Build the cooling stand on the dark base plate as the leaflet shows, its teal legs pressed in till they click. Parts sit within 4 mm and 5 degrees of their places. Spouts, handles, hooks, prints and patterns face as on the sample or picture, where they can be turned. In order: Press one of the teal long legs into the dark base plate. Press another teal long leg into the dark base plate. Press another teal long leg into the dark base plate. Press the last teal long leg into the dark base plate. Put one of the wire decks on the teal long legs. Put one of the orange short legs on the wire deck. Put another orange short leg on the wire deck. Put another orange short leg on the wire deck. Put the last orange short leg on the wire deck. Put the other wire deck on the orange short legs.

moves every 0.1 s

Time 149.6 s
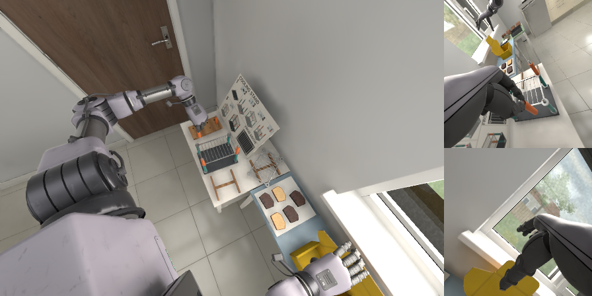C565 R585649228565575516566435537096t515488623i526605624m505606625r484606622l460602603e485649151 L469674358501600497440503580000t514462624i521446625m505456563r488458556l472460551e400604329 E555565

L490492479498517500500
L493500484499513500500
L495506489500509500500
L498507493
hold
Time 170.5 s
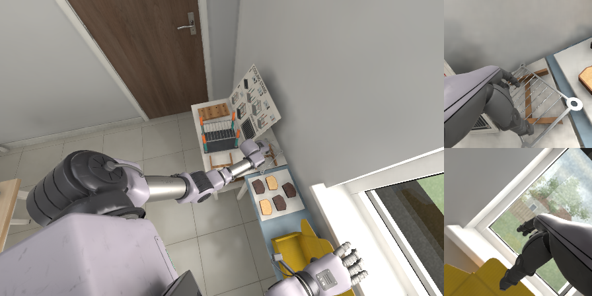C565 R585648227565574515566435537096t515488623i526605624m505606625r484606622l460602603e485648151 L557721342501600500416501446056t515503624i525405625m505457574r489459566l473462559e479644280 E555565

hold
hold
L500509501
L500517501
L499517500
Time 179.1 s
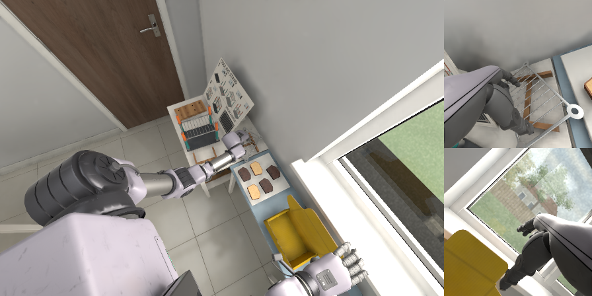C565 R585649228565574516566435537096t515488623i526605624m505606625r484606622l460602603e486649150 L530722360501600501436501424056t515502625i525405626m505457574r489459566l473462559e461649285 E555565

L497500502500509500500
hold
hold
hold
hold
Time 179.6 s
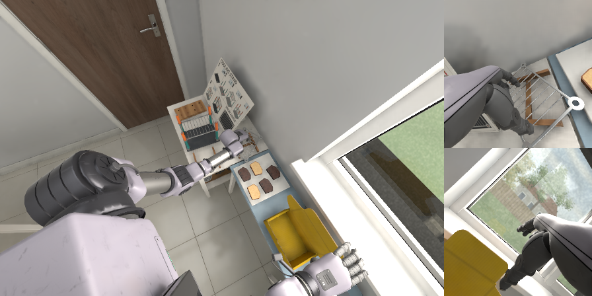C565 R585649228565574516566435537096t515488623i526605624m505606625r484606622l460602603e486649150 L529722361501600501430502429056t515502625i525405626m505457574r489459566l473462559e460649286 E555565

L500500500500501500500
L501500499500499500500
L502500499499494500500
L503500497499489500500
L503500497500486500500
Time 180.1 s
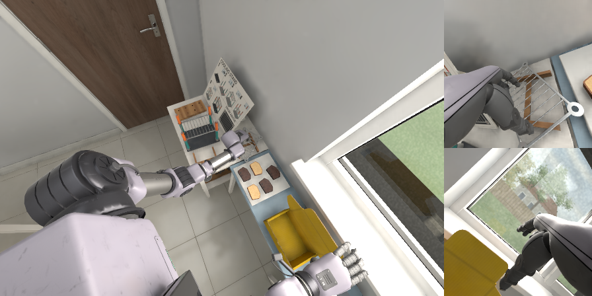C565 R585649228565574516566435537096t515488623i526605624m505606625r484606622l460602603e486649150 L530722360501600500437501422056t515502625i525405626m505457574r489459566l473462559e461649285 E555565

L504500496501484500500
L505500496500483500500
L505500497500483500500
L505500497500483500500
L504500496500483500500
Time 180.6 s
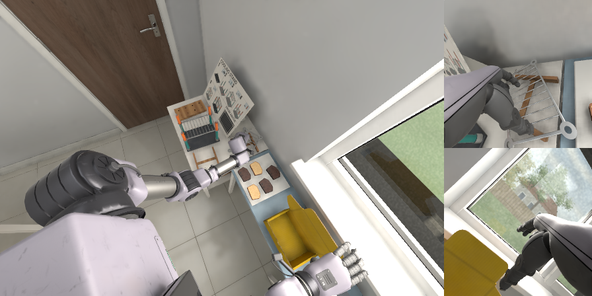C565 R585649228565574516566435537096t515488623i526605624m505606625r484606622l460602603e486649150 L533722358501600501464501407056t515502625i525405626m505457574r489459566l473462559e467649281 E555565

L504500496500483500500
L504500497500485501500
L503500498500489500500
L502500498501493500500
hold
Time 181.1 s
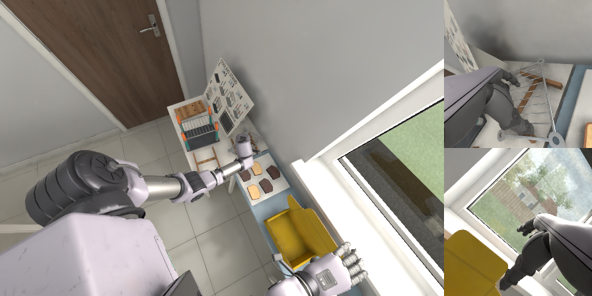C565 R585649228565574516566435537096t515488623i526605624m505606625r484606622l460602603e486649150 L534722357501600501485502401056t515502625i525405626m505457574r489459566l473462559e472647280 E555565

hold
hold
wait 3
L499500500499500500500
L499501500
hold
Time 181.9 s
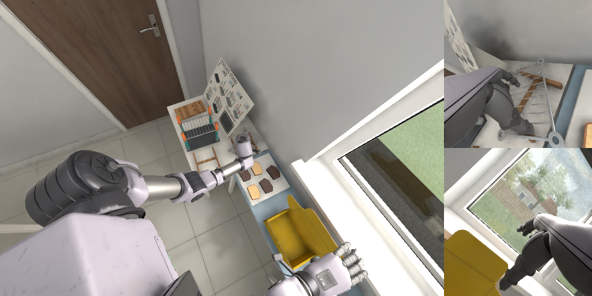C565 R585649228565574516566435537096t515488623i526605624m505606625r484606622l460602603e486649150 L534722357501600501485501401056t515502625i525405626m505457574r489459566l473462559e473647280 E555565

hold
hold
L500508500
L500516499
L500517499
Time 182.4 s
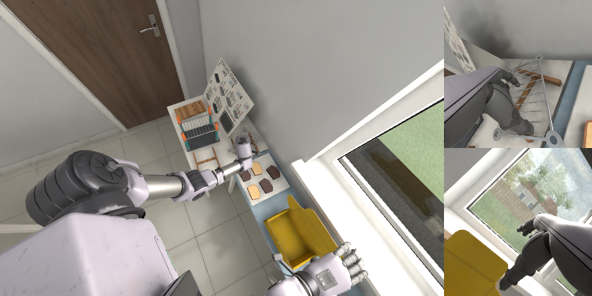C565 R585649228565574516566435537096t515488623i526605624m505606625r484606622l460602603e486649150 L534726356500600501485501401056t515502625i525405626m505457574r489459566l473462559e474647281 E555565

L500513500
L500510500
L500509500
Li500499500
L500502500
